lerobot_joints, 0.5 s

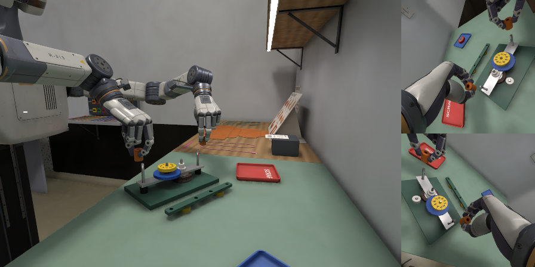R joints 97 37 -95 121 58 -87 92, 512 -93 961, 0 0 -100, 99 -11 0, 13, tips 15 31 124, 24 59 125, 6 58 125, -10 41 57, -22 41 52. L joints 80 32 -70 76 93 -68 -26, 643 96 961, 1 0 -100, -41 91 -1, 13, tips 15 -31 124, 24 -59 125, 6 -60 125, -9 -41 57, -21 -41 52. Torso joints 638. Base. Camera 781 -603 1121, -20 96 -20, 98 20 0
{"right_j1.pos": 97.4, "right_j2.pos": 36.9, "right_j3.pos": -95.0, "right_j4.pos": 121.1, "right_j5.pos": 57.6, "right_j6.pos": -87.0, "right_j7.pos": 92.1, "right_grip.pos": 13, "right_thumb_x.pos": 15.1, "right_thumb_y.pos": 31.2, "right_thumb_z.pos": 124.4, "right_index_x.pos": 23.8, "right_index_y.pos": 59.3, "right_index_z.pos": 125.5, "right_middle_x.pos": 5.5, "right_middle_y.pos": 58.2, "right_middle_z.pos": 125.4, "right_ring_x.pos": -10.2, "right_ring_y.pos": 40.9, "right_ring_z.pos": 56.8, "right_little_x.pos": -21.6, "right_little_y.pos": 40.6, "right_little_z.pos": 52.0, "left_j1.pos": 79.8, "left_j2.pos": 32.1, "left_j3.pos": -69.8, "left_j4.pos": 76.2, "left_j5.pos": 93.3, "left_j6.pos": -68.0, "left_j7.pos": -25.7, "left_grip.pos": 14, "left_thumb_x.pos": 14.9, "left_thumb_y.pos": -31.5, "left_thumb_z.pos": 124.1, "left_index_x.pos": 23.9, "left_index_y.pos": -59.3, "left_index_z.pos": 125.4, "left_middle_x.pos": 6.2, "left_middle_y.pos": -60.4, "left_middle_z.pos": 124.8, "left_ring_x.pos": -9.5, "left_ring_y.pos": -40.9, "left_ring_z.pos": 57.0, "left_little_x.pos": -21.5, "left_little_y.pos": -40.8, "left_little_z.pos": 51.9, "t1.pos": 638.4, "forward.pos": 0.0, "left.pos": 0.0, "turn_left.pos": 0.0}

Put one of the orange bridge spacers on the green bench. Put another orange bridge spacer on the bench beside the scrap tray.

{"right_j1.pos": 92.7, "right_j2.pos": 51.1, "right_j3.pos": -99.8, "right_j4.pos": 125.4, "right_j5.pos": 49.6, "right_j6.pos": -78.4, "right_j7.pos": 86.8, "right_grip.pos": 0, "right_thumb_x.pos": 16.2, "right_thumb_y.pos": 45.6, "right_thumb_z.pos": 119.6, "right_index_x.pos": 22.2, "right_index_y.pos": 50.7, "right_index_z.pos": 122.6, "right_middle_x.pos": 5.4, "right_middle_y.pos": 51.2, "right_middle_z.pos": 122.0, "right_ring_x.pos": -10.1, "right_ring_y.pos": 42.8, "right_ring_z.pos": 55.9, "right_little_x.pos": -21.4, "right_little_y.pos": 41.1, "right_little_z.pos": 51.5, "left_j1.pos": 76.9, "left_j2.pos": 25.2, "left_j3.pos": -68.5, "left_j4.pos": 54.9, "left_j5.pos": 95.6, "left_j6.pos": -67.2, "left_j7.pos": -43.0, "left_grip.pos": 0, "left_thumb_x.pos": 16.5, "left_thumb_y.pos": -44.4, "left_thumb_z.pos": 120.1, "left_index_x.pos": 22.6, "left_index_y.pos": -52.3, "left_index_z.pos": 123.3, "left_middle_x.pos": 6.1, "left_middle_y.pos": -54.9, "left_middle_z.pos": 122.3, "left_ring_x.pos": -10.6, "left_ring_y.pos": -42.5, "left_ring_z.pos": 56.0, "left_little_x.pos": -21.2, "left_little_y.pos": -40.9, "left_little_z.pos": 51.5, "t1.pos": 635.9, "forward.pos": 0.0, "left.pos": 0.0, "turn_left.pos": 0.0}
